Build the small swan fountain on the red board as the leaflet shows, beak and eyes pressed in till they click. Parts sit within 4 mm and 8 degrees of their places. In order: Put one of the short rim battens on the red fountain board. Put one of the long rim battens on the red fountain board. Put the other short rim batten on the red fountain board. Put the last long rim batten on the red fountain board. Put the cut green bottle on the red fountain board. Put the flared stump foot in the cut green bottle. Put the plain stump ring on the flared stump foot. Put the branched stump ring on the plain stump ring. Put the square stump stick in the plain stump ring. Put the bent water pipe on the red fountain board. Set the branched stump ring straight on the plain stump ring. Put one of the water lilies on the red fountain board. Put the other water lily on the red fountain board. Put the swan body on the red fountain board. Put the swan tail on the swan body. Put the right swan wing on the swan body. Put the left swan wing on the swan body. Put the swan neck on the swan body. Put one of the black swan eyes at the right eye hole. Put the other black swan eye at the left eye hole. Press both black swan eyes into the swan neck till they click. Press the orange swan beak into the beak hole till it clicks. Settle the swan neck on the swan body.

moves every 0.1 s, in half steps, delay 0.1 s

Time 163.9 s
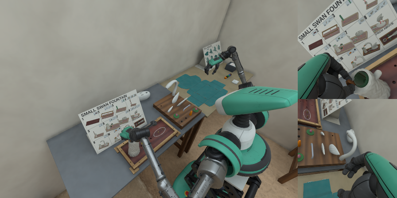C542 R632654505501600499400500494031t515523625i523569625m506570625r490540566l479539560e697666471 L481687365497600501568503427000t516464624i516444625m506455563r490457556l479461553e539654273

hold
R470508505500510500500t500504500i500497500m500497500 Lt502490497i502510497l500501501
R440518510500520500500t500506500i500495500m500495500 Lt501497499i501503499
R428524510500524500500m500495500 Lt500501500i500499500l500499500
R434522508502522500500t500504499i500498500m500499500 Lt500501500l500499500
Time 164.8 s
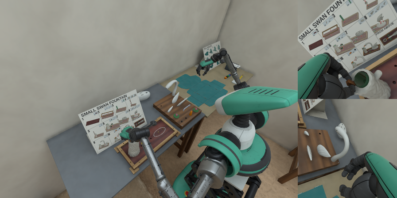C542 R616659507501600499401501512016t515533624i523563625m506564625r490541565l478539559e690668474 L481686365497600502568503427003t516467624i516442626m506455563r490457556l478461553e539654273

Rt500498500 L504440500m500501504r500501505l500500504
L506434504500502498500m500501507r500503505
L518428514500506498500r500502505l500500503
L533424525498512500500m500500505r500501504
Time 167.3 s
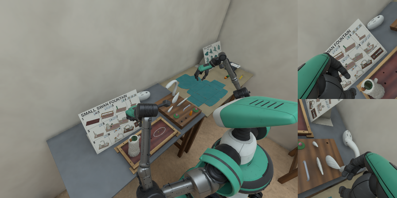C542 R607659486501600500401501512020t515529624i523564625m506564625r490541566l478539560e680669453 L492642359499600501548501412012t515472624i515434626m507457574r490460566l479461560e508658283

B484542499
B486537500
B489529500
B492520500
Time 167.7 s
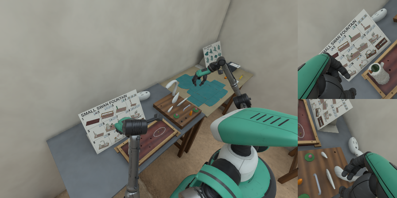C542 R598659468501600500401501512020t515529624i523564625m506564625r490541566l478539560e672669435 L484642341500600501548501412012t515472624i515434626m507457574r490460566l479461560e499658265

B496510500
hold
hold
hold
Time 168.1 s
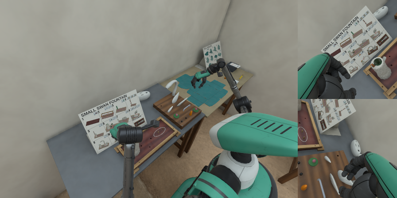C542 R596659463501600500401501512020t515529624i523564625m506564625r490541566l478539560e669669430 L481642336500600501548501412012t515472624i515434626m507457574r490460566l479461560e497658260

hold
R496516496500508500500
R492538500500518500500
R490554504500528500500
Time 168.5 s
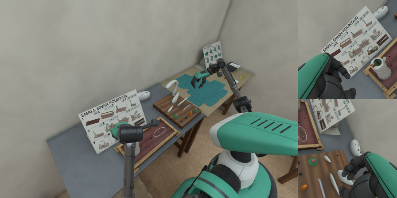C542 R596661464501600500401501515020t515529624i523564625m506564625r490541566l478539560e670669430 L481642336499600501548501412012t515472624i515434626m507457574r490460566l479461560e497658260

R490562502500532500500
R488566500500532500500
R486564500500534502500
R486564500502534502500
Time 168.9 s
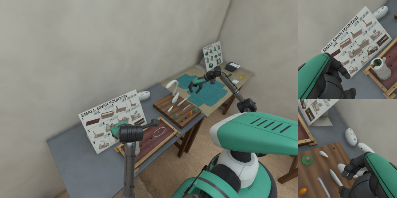C542 R593674464501600499407501536020t515529624i523564625m506564625r490541566l478539560e678671426 L481642337499600501548501412012t515472624i515434626m507457574r490460566l479461560e497658260

R488566500502534500500
R488566502500534500500
R486566502500532502500
R486568502500532502500
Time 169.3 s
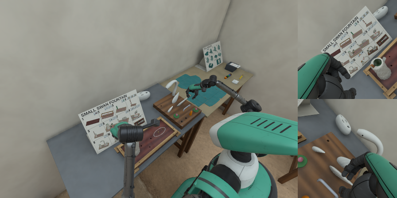C542 R590688465501600500420501559020t515529624i523564625m506564625r490541566l478539560e683672423 L481642337499600501548501412012t515472624i515434626m507457574r490460566l479461560e497658260

R490568500500528500500
R494562500500518500500
R498554500
R500532500
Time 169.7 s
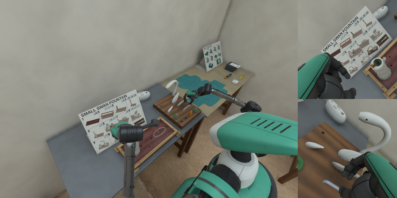C542 R588703465500600499433501574020t515529624i523564625m506564625r490541566l478539560e684675422 L481642337499600501548501412012t515472624i515434626m507457574r490460566l479461560e497658260

hold
hold
hold
hold
R500518500502500500500
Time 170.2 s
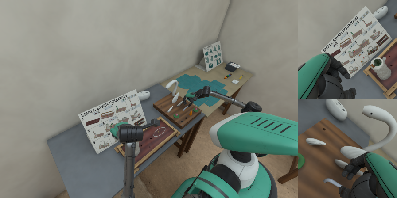C542 R588707465500600500433500574020t515529624i523564625m506564625r490541566l478539560e685675422 L481642337499600501548501412012t515472624i515434626m507457574r490460566l479461560e497658260

R502536498502500502500
R502542498
R500536500
R500520500
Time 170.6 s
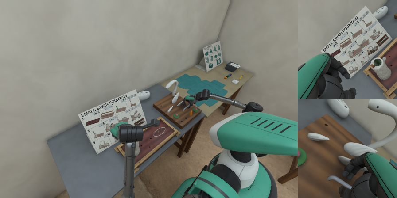C542 R588714465499600500433499574020t515529624i523564625m506564625r490541566l478539560e686675421 L481642337499600501548501412012t515472624i515434626m507457574r490460566l479461560e497658260

R500506500
hold
hold
Rt500502500i500497500m500497500
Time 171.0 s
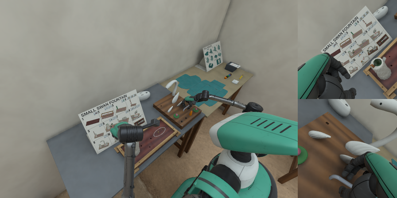C542 R588716465499600501433499574020t515529624i523564625m506564625r490541566l478539560e686675421 L481642337499600501548501412012t515472624i515434626m507457574r490460566l479461560e497658260

Rt500504500i500495500m500495500
Rt500504500i500495500m500495500
Rt500504500i500495500m500495500
Rt500504500i500495500m500495500
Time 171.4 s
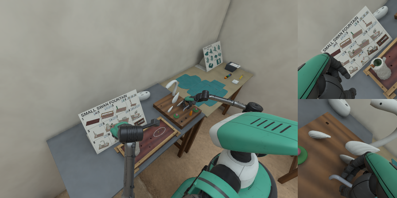C542 R588716465499600500433499574012t515533624i523559626m506560625r490541566l478539560e686675421 L481642337499600501548501412012t515472624i515434626m507457574r490460566l479461560e497658260

Ri500494500m500495500
Rt500504500i500494500m500495500
Rt500501499i500498499m500499499
Rt501507498i499497498m500498498r500500499l501500499
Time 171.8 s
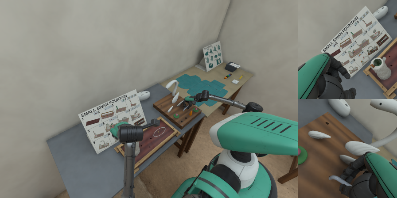C542 R588716465499600501433499574006t515534625i524555626m506555626r490541566l478539560e686675421 L481642337499600501548501412012t515472624i515434626m507457574r490460566l479461560e497658260

Rt501512496i499496497m499496497r500500497l501500497
Rt501514496i499494498m499495498
R500498500r500500497
R500492500r500500497l501501497
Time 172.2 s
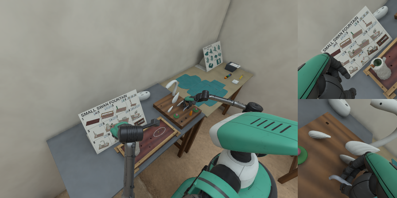C542 R588716465499600500433499574004t515536624i524555625m506555625r490541563l479539557e686675421 L481642337499600501548501412012t515472624i515434626m507457574r490460566l479461560e497658260

R500472498i498493497m500494497
R498454494r500500497
R481446480r500500497l500500498
R461448463e462518519
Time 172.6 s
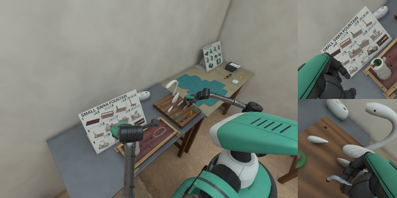C542 R588709464499600501433499574004t515536624i524554625m506555625r490541560l479540555e686675421 L481642337499600501548501412012t515472624i515434626m507457574r490460566l479461560e497658260

R443458448r500501497l500500498
R432470436
R426476430
R426474430t502512496r499501499l500501499
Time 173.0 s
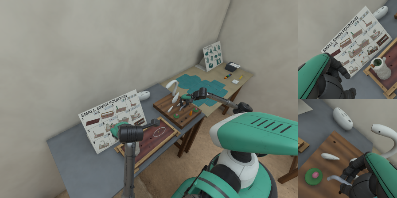C542 R574701452499600500433499574004t515536624i524554625m506555625r490541557l479540552e674681426 L481642337499600501548501412012t515472624i515434626m507457574r490460566l479461560e497658260

R426476430502500500500
R424478430
R424482430500500500500m500495498r500501499l500501499
R424488428
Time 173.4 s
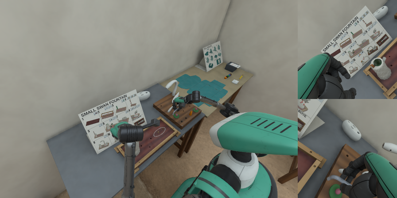C542 R558696437499600501433499574004t515536624i524554625m506555625r490542557l478541552e653686430 L481642337499600501548501412012t515472624i515434626m507457574r490460566l479461560e497658260

R424496428e406498495
R424500428
R426504430
R426510430
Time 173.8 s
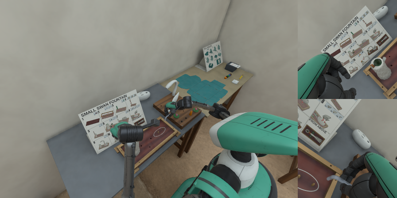C542 R541695421500600501433499574004t515536624i524554625m507555625r490543556l478542551e632687429 L481642337499600501548501412012t515472624i515434626m507457574r490460566l479461560e497658260

R424516430
R426522430498500500500
R428526430e427498462
R428528430e433484466
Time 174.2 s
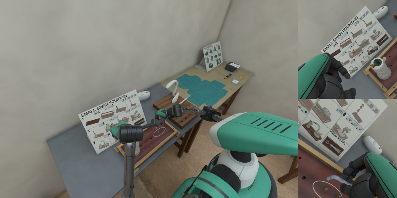C542 R525699406501600500433500574004t515536624i524554625m507555625r490543556l478542551e613687422 L481642337499600501548501412012t515472624i515434626m507457574r490460566l479461560e497658260

R428530432e439464470
R428532432e441462466
R430532434e441480454
R436536440498500500500e447498447
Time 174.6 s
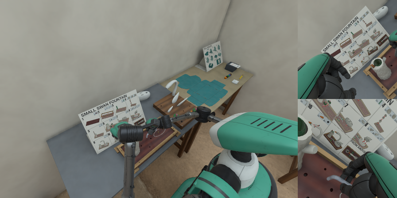C542 R509706391501600501433500574004t515536624i524554625m507555625r490543556l478542551e599681414 L481642337499600501548501412012t515472624i515434626m507457574r490460566l479461560e497657260

R459546463e469512463
R484552484e494520484
R498536498
R502510502500500502500
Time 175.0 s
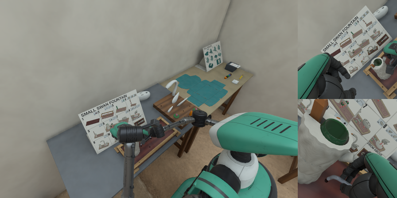C542 R501716383501600500433501575004t515536624i524554625m507555625r490543556l478542551e592683406 L481642337499600501548501412012t515472624i515434626m507457574r490460566l479461560e497658260

hold
hold
R500500500i499494498m499494497l501499502
hold
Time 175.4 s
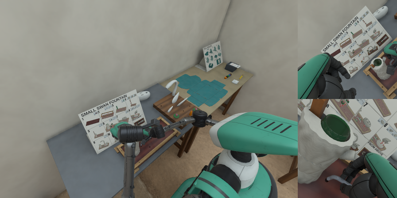C542 R501717384500600500433500575004t515536624i524554625m507555625r490543556l478542551e592683406 L481642337499600501548501412012t515472624i515434626m507457574r490460566l479461560e497658260

hold
Ri498494498l501499501
hold
hold
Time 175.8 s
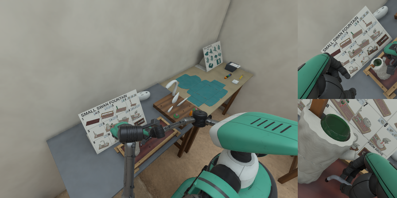C542 R501717384500600500433500575004t515536624i524555625m506555625r490543556l479540552e592684406 L481642337499600501548501412012t515472624i515434626m507457574r490460566l479461560e497658260

hold
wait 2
R500500500498500498500
R500500500494498496500
R500506500494498496500
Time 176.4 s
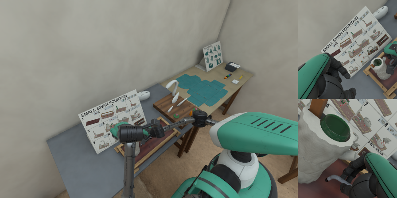C542 R501717384501600499433502574004t515536624i523555626m506555625r490543556l479540553e592684406 L481642337499600501548501412012t515472624i515434626m507457574r490460566l479461560e497658260

R500510502
R500506500500500498500
R500502500
hold
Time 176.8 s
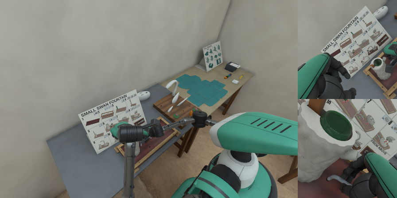C542 R501718384503600497433505574004t515536624i523555626m506555625r490543556l479540553e592684405 L481642337499600501548501412012t515472624i515434626m507457574r490460566l479461560e497658260

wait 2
R500502502500498500500
hold
R500502500
R500504500
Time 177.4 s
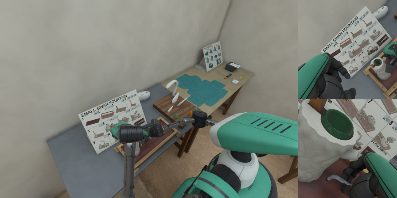C542 R501719384503600497432505573004t515536624i523555626m506555625r490543556l479540553e592684405 L481642337499600501548501412012t515472624i515434626m507457574r490460566l479461560e497658260

R502506500
R502506500
R500508500
hold
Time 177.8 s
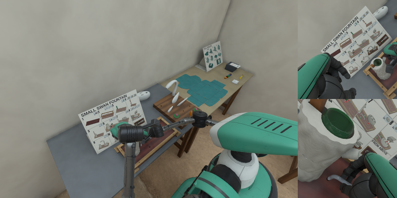C542 R501719384503600497432504573004t515536624i523555625m506555624r490543556l479540553e592685405 L481642337499600501548501412012t515472624i515434626m507457574r490460566l479461560e497658260

hold
Rl500499501
hold
Rl500499501
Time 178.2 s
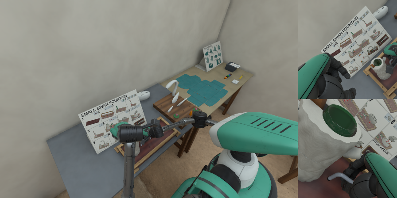C542 R501720384504600497432505573000t516542622i523552625m506551623r490543556l479539553e592685405 L481642337499600501548501412012t515472624i515434626m507457574r490460566l479461560e497658260

hold
Rl501499501
hold
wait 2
R502502498506502502500
